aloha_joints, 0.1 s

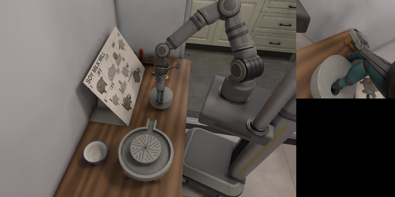R joints 44 42 66 116 2 44 -92, 374 177 69, -1 3 -100, -26 96 3, 69, tips 13 -1 105, 20 81 105, 5 81 105. Torso joints 506. Base. Camera 157 753 761, 29 -59 -75, -90 -43 -1
[0.774, 0.731, 1.148, 2.024, 0.036, 0.774, -1.602, 0.86, 0.013, -0.001, 0.105, 0.020, 0.081, 0.105, 0.005, 0.081, 0.105, 0.506, 0.000, 0.000, 0.000]

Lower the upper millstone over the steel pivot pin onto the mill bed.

[0.866, 0.565, 1.292, 2.087, 0.180, 0.706, -1.449, 0.67, 0.015, 0.041, 0.099, 0.018, 0.057, 0.105, 0.005, 0.058, 0.102, 0.506, 0.000, 0.000, 0.000]
